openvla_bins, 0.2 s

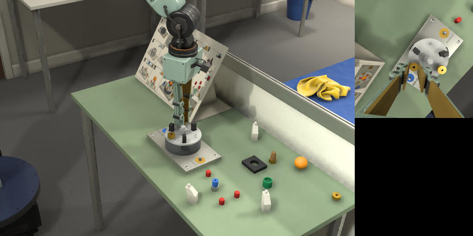R 15 -2 1530, -1 84 55, -47 48 -74, 23. Base. Camera 1693, 1 -84 -55

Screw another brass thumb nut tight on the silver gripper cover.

128 128 128 127 180 162 19 128 128 128
